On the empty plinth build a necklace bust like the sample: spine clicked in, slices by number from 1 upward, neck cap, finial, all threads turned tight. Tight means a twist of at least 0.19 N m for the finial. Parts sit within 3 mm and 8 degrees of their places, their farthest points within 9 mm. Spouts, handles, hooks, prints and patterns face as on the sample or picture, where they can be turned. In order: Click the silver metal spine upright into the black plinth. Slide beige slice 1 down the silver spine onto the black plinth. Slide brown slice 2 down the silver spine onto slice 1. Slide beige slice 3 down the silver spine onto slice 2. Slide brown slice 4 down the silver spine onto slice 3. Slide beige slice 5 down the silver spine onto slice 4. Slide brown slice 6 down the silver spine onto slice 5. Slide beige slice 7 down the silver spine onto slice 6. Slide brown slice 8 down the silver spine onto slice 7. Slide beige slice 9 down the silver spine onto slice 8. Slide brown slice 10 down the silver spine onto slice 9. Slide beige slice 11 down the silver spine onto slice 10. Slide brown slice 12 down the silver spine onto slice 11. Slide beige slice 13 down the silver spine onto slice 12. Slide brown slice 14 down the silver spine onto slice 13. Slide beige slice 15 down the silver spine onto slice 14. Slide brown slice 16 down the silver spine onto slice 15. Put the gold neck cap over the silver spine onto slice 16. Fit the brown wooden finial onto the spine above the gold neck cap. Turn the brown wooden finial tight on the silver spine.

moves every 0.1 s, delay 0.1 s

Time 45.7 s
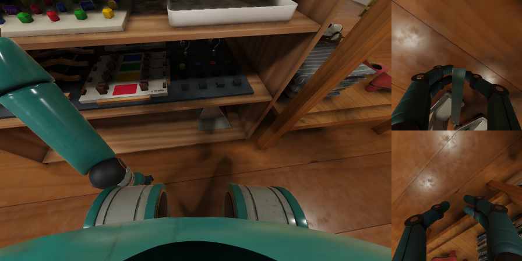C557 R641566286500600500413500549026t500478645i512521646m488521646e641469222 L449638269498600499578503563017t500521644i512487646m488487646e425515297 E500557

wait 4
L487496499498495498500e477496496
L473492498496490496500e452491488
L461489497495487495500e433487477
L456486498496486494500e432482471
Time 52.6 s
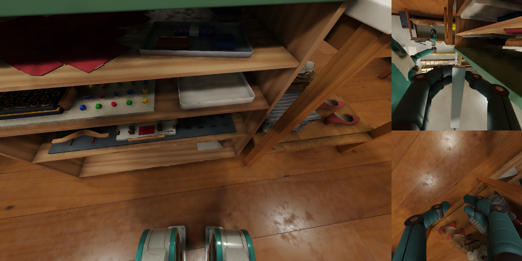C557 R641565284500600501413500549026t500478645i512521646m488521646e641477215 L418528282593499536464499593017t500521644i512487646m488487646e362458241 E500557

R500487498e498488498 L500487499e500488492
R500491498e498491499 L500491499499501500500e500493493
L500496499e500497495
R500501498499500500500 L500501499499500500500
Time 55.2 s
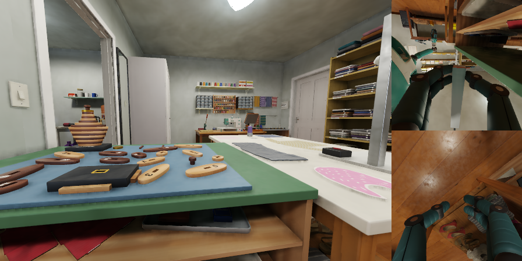C505 R641589278500600500413500550026t500478645i512521646m488521646e640500209 L418552277594500535465500594017t500521644i512487646m488487646e362482232 E500505

R470476504493509505500 L503469504500494500500
R461470505491512506500 L504460505500493500500
R455465505490514508500 L504455505500492500500
R451462506489515510500 L505454506500492500500
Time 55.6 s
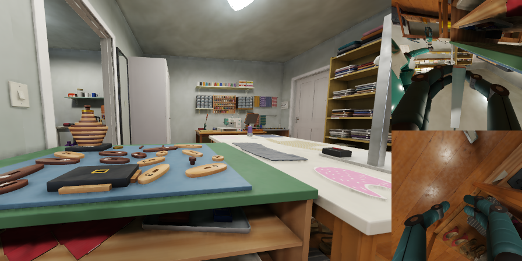C505 R628579279492599490421500562026t500478645i512521646m488521646e641498213 L420539279590500543457500590017t500521644i512487646m488487646e362471229 E500505

R449459506489516511500 L506454507500492500500
R448458506489516512500 L507455510500492500500
R448458506490516513500 L509458514500491500500
R448459506491516513500 L513463520500490500500
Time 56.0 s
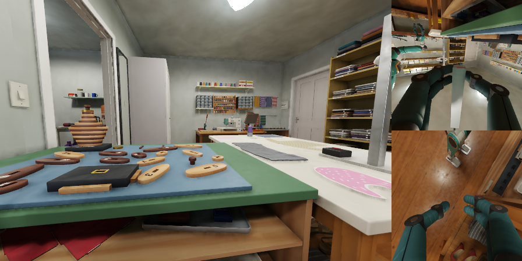C505 R605561281473594479438500578026t500478645i512521646m488521646e641497221 L423519283584501554446500584017t500521644i512487646m488487646e365453223 E500505

R448460505492517513500 L517470527501490499500
R448459505492517514500 L520478533501491499500
R448459505493517515500 L521486537500492500500
R448459505495517515500 L522493538500492500500
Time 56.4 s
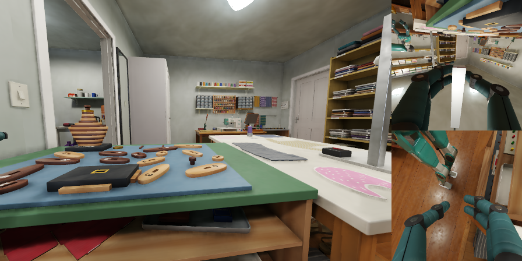C505 R582543283451584477458500591026t500478645i512521646m488521646e640498227 L430507296576500565435500576017t500521644i512487646m488487646e368445220 E500505

R448459504495516515500 L523498539500493500500
R449459505496516516500 L523500539500493500500
R448459505497517516500 L523500540500492500500
R448460504498517516500 L523500539500492501500
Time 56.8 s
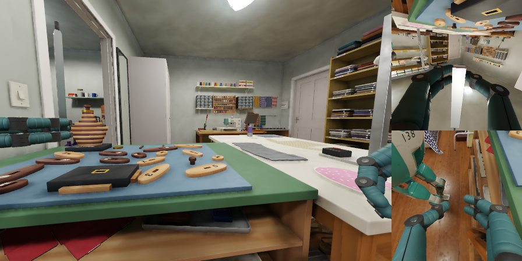C505 R559525285430570487481500598026t500478645i512521646m488521646e639501230 L439506313568500573427500568017t500521644i512487646m488487646e365455226 E500505

R447460505499516516500 L521500536500494501500
R446463508500516516500 L516501528500495500500
R444466512501516516500 L511500520500496500500e503515518
R443470516502516515500 L508500514500497500500e503507515
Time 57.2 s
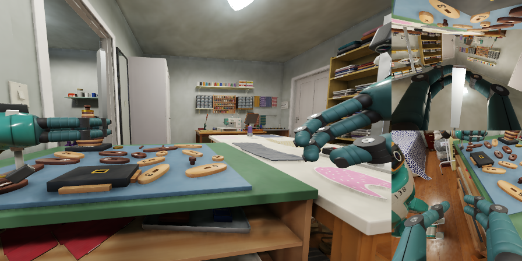C505 R536508288415553504505500600026t500478645i512521646m488521646e637504235 L447506327562500579421500562017t500521644i512487646m488487646e364467237 E500505

R443474520502515514500 L505500510e502504510
R441479523503514514500 L502501505e501502505
R441482526504513513500e461525552 Le500501500
R441484527504512513500e444539551
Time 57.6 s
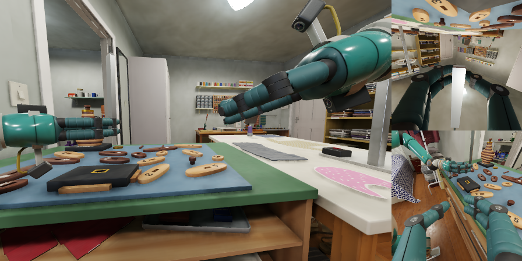C505 R511498297410535525526500596026t500478645i512521646m488521646e629505253 L449506330560500580420500560017t500521644i512487646m488487646e365469241 E500505

R440487530504513512500e431546545
R441488531505514511500
R442487531506514510500
R443489530506513510500
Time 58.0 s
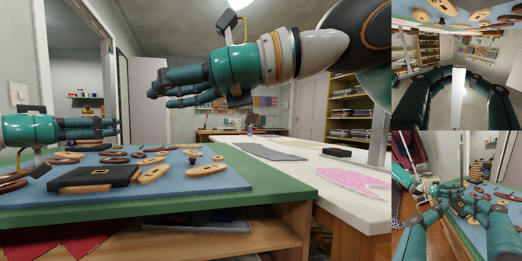C505 R485491310411517542543501590026t500478645i512521646m488521646e602522272 L449506330560500580420500560017t500521644i512487646m488487646e365470241 E500505

R449490527505512508500e429523508
R460494522504510506500e445514503
R473496515504508504500
R483499510502505502500
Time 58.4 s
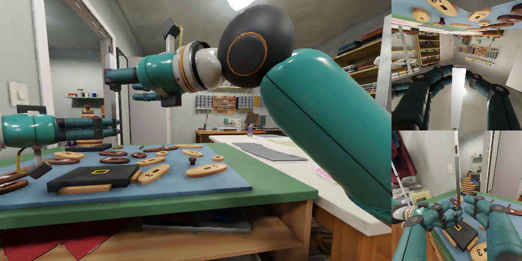C505 R465487320417505555555501583026t500478645i512521646m488521646e573532277 L449506330560500580420500560017t500521644i512487646m488487646e365470241 E500505

R488498507502503502500
R490499506502503502500
R492499505
R494499503
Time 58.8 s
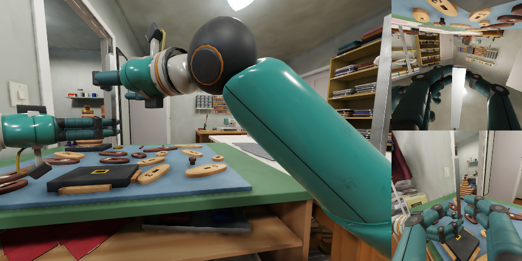C505 R460486323420500559559500580026t500478645i512521646m488521646e564534276 L449506330560500580420500560017t500521644i512487646m488487646e365470241 E500505

R497499502500501500500
hold
hold
R495501506
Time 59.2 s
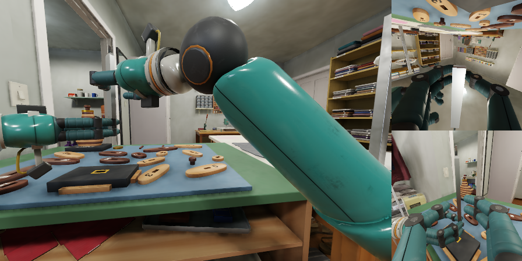C505 R459486324420500560560500580026t500478645i512521646m488521646e561534276 L449506330560500580420500560017t500521644i512487646m488487646e365470241 E500505

R490501513
R487500514 L500500500
R486500513
R487500511e492493506
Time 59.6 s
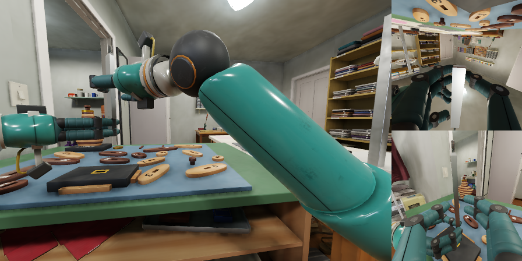C505 R455486328420501560560500580026t500478645i512521646m488521646e559533277 L449506330560500580420500560017t500521644i512487646m488487646e365470241 E500505

R489500509
R493500505
hold
hold
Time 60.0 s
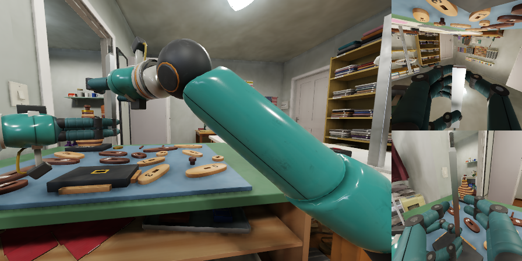C505 R450486331420500560560500580026t500478645i512521646m488521646e555530279 L449506330560500580420500560017t500521644i512487646m488487646e365470241 E500505

Rt500504500i500496500m500496500
hold
Rt500504500i500496500m500496500
Rt500504500i500495500m500495500
Rt500504500
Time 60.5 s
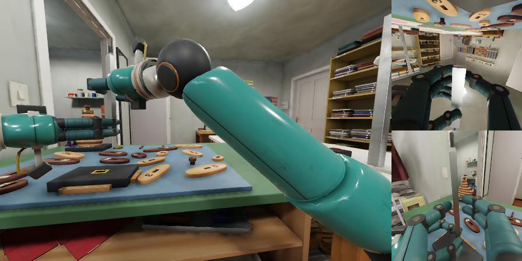C505 R451486331420500560560500580018t500482645i512517646m488517646e555531279 L449506330560500580420500560017t500521644i512487646m488487646e365470241 E500505

Rt500504500i500495500m500495500
Rt500504500i500495500m500495500
Rt500504500i500495500m500495500
Rt500504500i500495500m500495500
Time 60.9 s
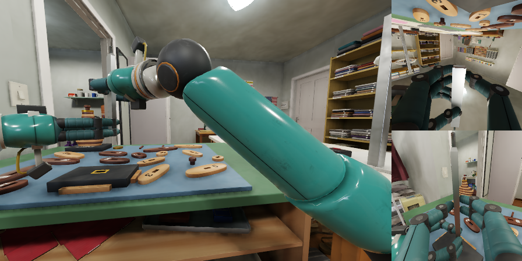C505 R451486331420500560560500580009t500486645i512512647m488512647e555531279 L449506330560500580420500560017t500521644i512487646m488487646e365470241 E500505

Rt500505498i500496498m500496498
Rt500517491i500487494m500487494
Rt500528483i500479489m500479489
Rt500530480i500476487m500476487
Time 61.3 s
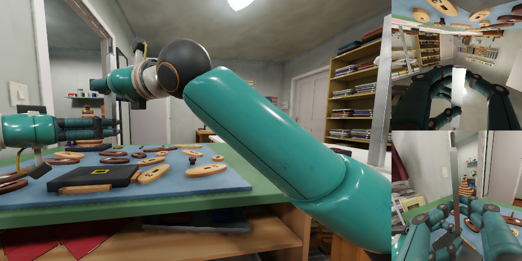C505 R451486331420500560560500580005t500488645i512510646m488510646e555531279 L449506330560500580420500560017t500521644i512487646m488487646e365470241 E500505

Rt500530481
Rt500529482i500476487
Rm500476487
hold
Lt500477490i500520490m500520491
Lt500492498i500507498m500507498
Lt500501500i500499500m500499500
Lt500502500i500498500m500498500
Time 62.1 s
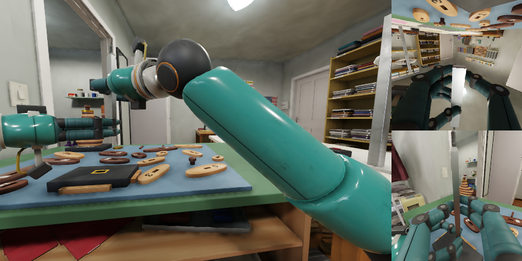C505 R451486331420500560560500580004t500489644i512510646m488510646e555531279 L449506330560500580420500560018t500522645i512487646m488487647e365470241 E500505

Lt500503500i500497500m500497500
Lt500504500i500496500m500496500
Lt500508500i500489500m500488500
Lt500505500m500490500
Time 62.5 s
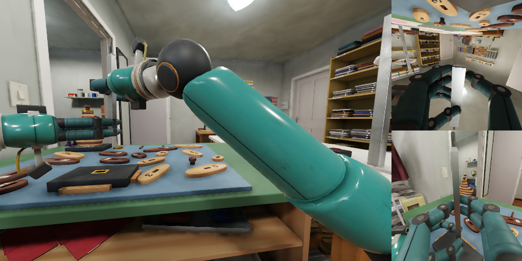C505 R451486331420500560560500580004t500489644i512510646m488510646e555531279 L449506330560500580420500560025t500525645i512483647m488483647e365470241 E500505

Lt500501500
hold
hold
Li500499500
hold
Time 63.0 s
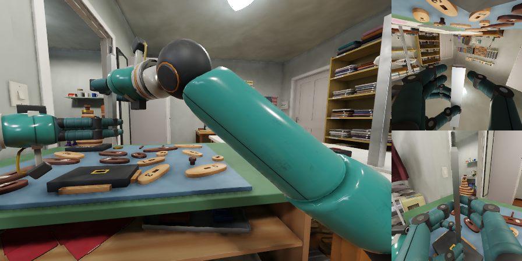C505 R451486331420500560560500580004t500489644i512510646m488510646e555531279 L449506330560500580420500560038t500529645i512473647m488473647e365470241 E500505

hold
L492499490t500508500i500491500m500491499
L481497479500498500500t500509501i500490500m500490500
L466496476499493501500
L454497480499487501500m500496500
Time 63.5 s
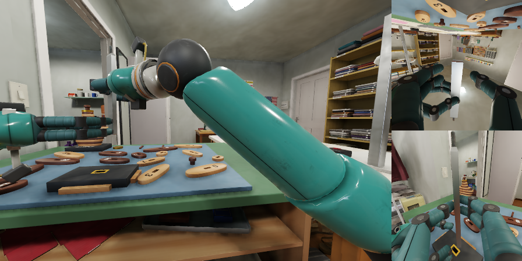C505 R451486331420500560560500580004t500489644i512510646m488510646e555531279 L444506324558500581419500558053t500535646i512466647m488466647e364466236 E500505

L444499487498481501500t500501500
L438500493498477501500
L435499496498476501500
L435500496497475501500
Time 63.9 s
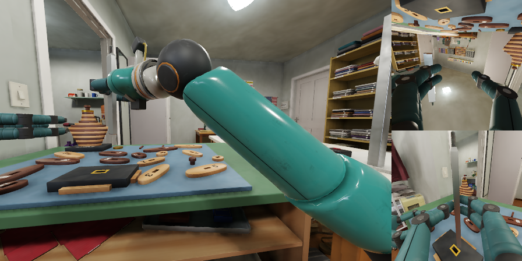C505 R451486331420500560560500580004t500489644i512510646m488510646e555531279 L418505320533503594406500533057t500537646i512464647m488464647e365452224 E500505

L435500496497475500500
L437501497495476500500e506486486
L440503499486483501500
R500500500500499500500 L449503502477493500500
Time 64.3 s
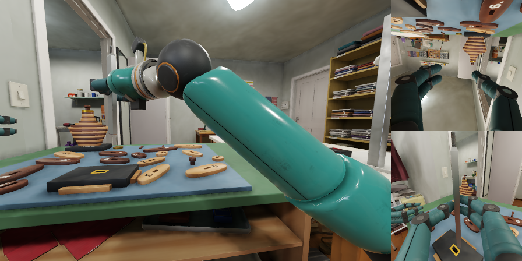C505 R451486331420500560560500580004t500489644i512510646m488510646e555531279 L390506318499511599400500499057t500537646i512464647m488464647e369444217 E500505

R499501500500497500500 L469503504473503500500
R498504501500495500500 L489504505474511501500
R497505502500493500500 L498505506474514501500
R496507502500490500500 L499505506474514503500
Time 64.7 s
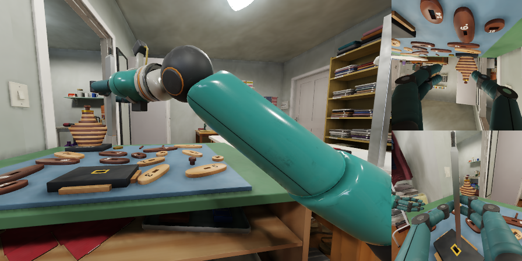C505 R450487332417500556556500583004t500489644i512510646m488510646e557530280 L379508320505547588400499506057t500537646i512464647m488464647e374435209 E500505

R494508502501488500500 L500506505474515505500e488520510
R494509502501486500500 L500506506473516506500e486523520
R493510502500484500500 L501507507472517508500
R492511501500483500500 L502508507471518510500
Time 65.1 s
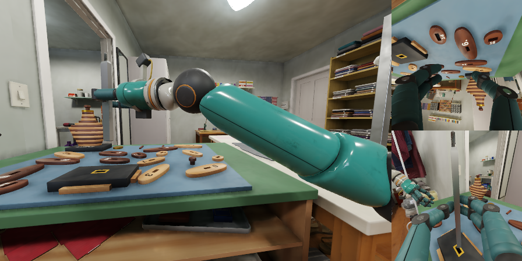C505 R447490332408500540540500592004t500489644i512510646m488510646e565522286 L379510322517577562404499528057t500537646i512464647m488464647e370442213 E500505

R491511501500484500500 L501508506473516511500
R493509502499487500500 L500506505480512510500
R496507504499489500500e498414520 L501504503485509508500
R498507503500489500500 L501503502487508507500
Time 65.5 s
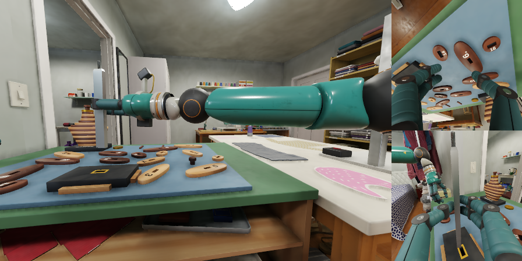C505 R444495333402500520520500598004t500489644i512510646m488510646e573496297 L379514324514595528412499548057t500537646i512464647m488464647e366454231 E500505

R496509502500487500500 L501504503488508507500
R493514502499483499500 L502504504489508508500
R492517502500482499500 L502503503490507507500
R494522501500486499500 L501503502493506506500
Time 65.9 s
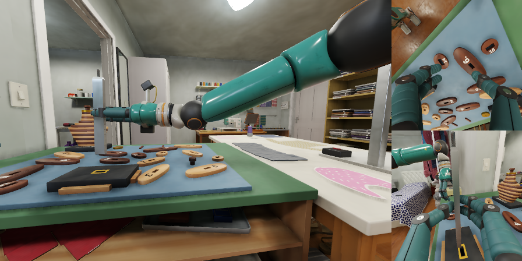C505 R442498335400499500500500600004t500489644i512510646m488510646e563472300 L380515325507599510419499558057t500537646i512464647m488464647e367462244 E500505

R496522500499491500500 L500503502495504505500
R499513499 L501502501495504504500
R500505499 L501501501496503503500
hold
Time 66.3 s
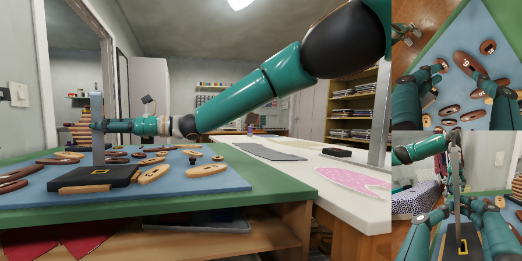C505 R441505334401499488488500599004t500489644i512510646m488510646e553475300 L380516325501600502423500564057t500537646i512464647m488464647e369465250 E500505

L500500500499500501500
Rt500528483i500475486m500475486
hold
R500500501
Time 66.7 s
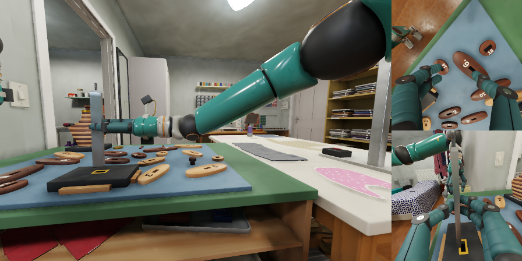C505 R441505334401499489489500599004t500489644i512510646m488509646e553476300 L380516325499600500423499564057t500537646i512464647m488464647e370465252 E500505

R499502502501500499500
R497504502501501499500
R497504502
R498505503501501500500
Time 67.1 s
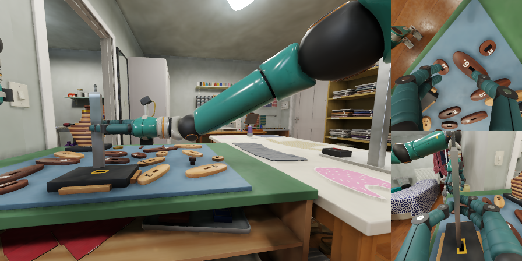C505 R440507335401500490490500599004t500489644i512510646m488509646e552476300 L380516325499600500423499564057t500537646i512464647m488464647e370465252 E500505

R498505503501501499500
R498505502
R499505501
R500506500
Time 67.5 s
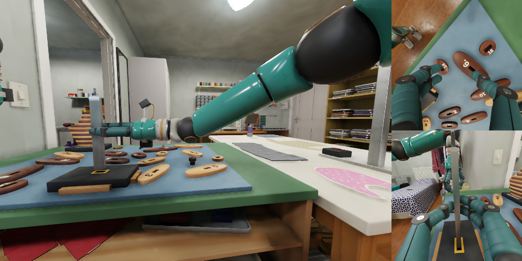C505 R439509336400501490490499600004t500489644i512510646m488509646e551477300 L380516325499600500423499564057t500537646i512464647m488464647e370465252 E500505

R500506500
R500506500
R500506500
R500506500
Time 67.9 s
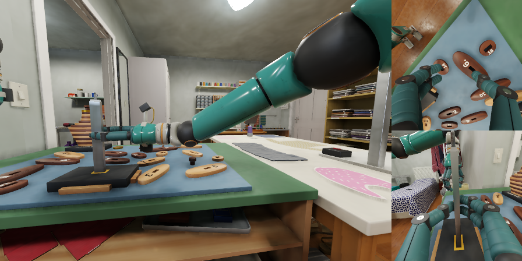C505 R439511336400501491491499600004t500489644i512510646m488509646e550479300 L380516325499600500423499564057t500537646i512464647m488464647e370465252 E500505

R500506500
R500506500
R500506500
R500505499
